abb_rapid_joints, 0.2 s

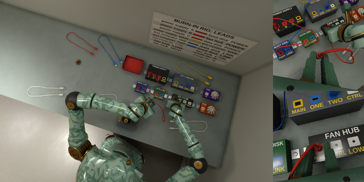R joints 120 22 -112 85 92 -62 73, 696 -80 51, 56 15 -82, 26 -97 0, 21. L joints 149 27 -101 102 127 -82 75, 547 42 274, 51 -24 -82, -42 -91 0, 11. Torso joints 193. Base. Camera 395 55 1272, 16 10 -98, 55 -83 1
T_ROB_R: MoveAbsJ [120.2,22.1,-111.8,84.8,92.2,-61.6,73.4], vmax, fine, tool0;
T_ROB_R: g_MoveTo 21.3;
T_ROB_L: MoveAbsJ [148.8,27.1,-100.6,102.1,126.6,-82.3,75.1], vmax, fine, tool0;
T_ROB_L: g_MoveTo 11.5;
Set_torso [193.0];
Set_base [0.0,0.0,0.0];

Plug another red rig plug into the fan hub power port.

T_ROB_R: MoveAbsJ [123.9,23.9,-112.0,88.7,94.7,-63.4,74.8], vmax, fine, tool0;
T_ROB_L: MoveAbsJ [148.5,27.5,-102.8,101.3,124.7,-82.4,77.8], vmax, fine, tool0;
T_ROB_L: g_MoveTo 0.0;
Set_torso [191.8];
Set_base [-0.1,0.0,0.0];
